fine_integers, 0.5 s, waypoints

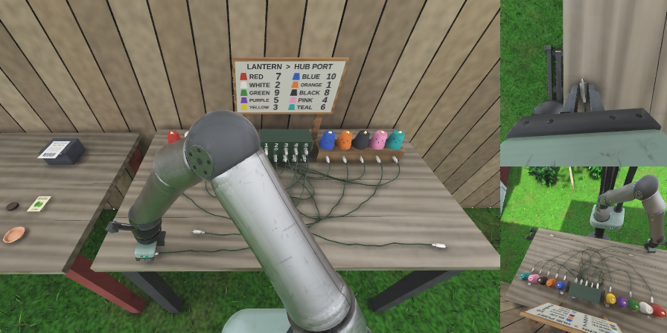R 300 466 16, -3 25 -97, 99 12 0, 19. Base. Head 0 46. Camera 13 150 704, 70 0 -72, 0 -100 0
30016,46625,1572,-19455,-22005,-2497,1936,0,0,0,1,7987

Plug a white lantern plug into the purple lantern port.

30028,46553,1771,-19461,-22006,-2499,36,4,7,-4,-1,7988
